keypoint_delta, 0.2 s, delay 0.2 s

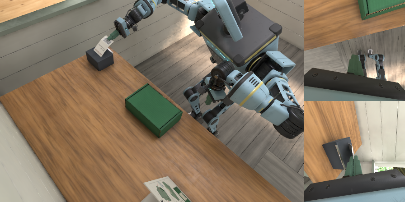R -184 805 1016, -68 34 -65, -25 -94 -23, 0. L 324 814 603, 0 100 0, -28 0 96, 0. Base. Camera 939, 6 81 59, 100 -7 0

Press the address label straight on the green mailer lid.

R506456505 B500500500
